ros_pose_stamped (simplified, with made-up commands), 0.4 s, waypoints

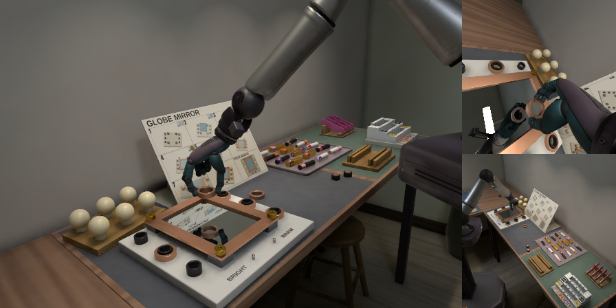R 353 535 107, 0 0 -100, 27 96 0, 40, tips 15 18 124, 24 73 126, 6 73 125, -10 42 57, -22 41 51. Base. Camera -394 640 436, 93 -22 -31, -24 -97 -6
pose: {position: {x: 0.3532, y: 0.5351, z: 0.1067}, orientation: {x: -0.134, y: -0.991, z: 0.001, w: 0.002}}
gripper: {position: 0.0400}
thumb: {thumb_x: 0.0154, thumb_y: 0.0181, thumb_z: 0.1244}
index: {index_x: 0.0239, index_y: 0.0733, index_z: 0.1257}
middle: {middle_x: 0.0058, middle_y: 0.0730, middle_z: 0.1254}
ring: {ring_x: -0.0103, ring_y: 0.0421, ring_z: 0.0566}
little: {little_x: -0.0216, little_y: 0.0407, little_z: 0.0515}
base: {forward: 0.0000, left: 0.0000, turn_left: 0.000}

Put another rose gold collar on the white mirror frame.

pose: {position: {x: 0.3203, y: 0.6488, z: 0.0987}, orientation: {x: -0.141, y: -0.990, z: 0.001, w: -0.001}}
gripper: {position: 0.0257}
thumb: {thumb_x: 0.0162, thumb_y: 0.0366, thumb_z: 0.1213}
index: {index_x: 0.0229, index_y: 0.0641, index_z: 0.1241}
middle: {middle_x: 0.0063, middle_y: 0.0640, middle_z: 0.1233}
ring: {ring_x: -0.0103, ring_y: 0.0430, ring_z: 0.0556}
little: {little_x: -0.0209, little_y: 0.0402, little_z: 0.0518}
base: {forward: 0.0005, left: -0.0002, turn_left: 0.000}
